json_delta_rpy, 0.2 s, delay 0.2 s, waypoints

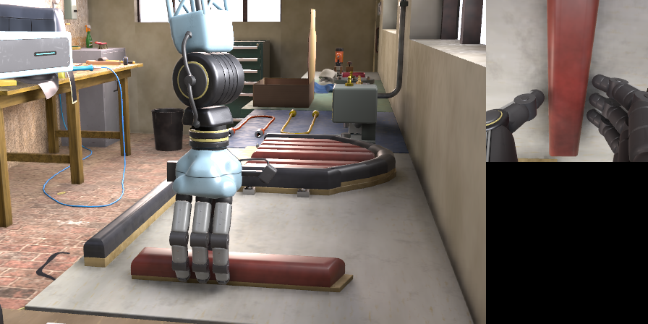R 596 -6 33, 0 -3 -100, 23 -97 3, 68, tips 0 -47 176, 30 45 178, 0 45 178, -30 45 178. Camera 1007 -845 394, -38 90 -22, 92 39 0

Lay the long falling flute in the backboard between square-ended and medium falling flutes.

{"arm": {"position": {"x": -0.8, "y": -0.3, "z": -7.1}, "rotation": {"roll": 0.2, "pitch": -0.4, "yaw": 0.6}, "thumb": {"thumb_x": 0.0, "thumb_y": 0.1, "thumb_z": 0.1}, "index": {"index_x": 0.0, "index_y": -0.1, "index_z": 0.1}, "middle": {"middle_x": 0.0, "middle_y": -0.1, "middle_z": 0.1}, "ring": {"ring_x": 0.0, "ring_y": 0.8, "ring_z": 0.3}}}
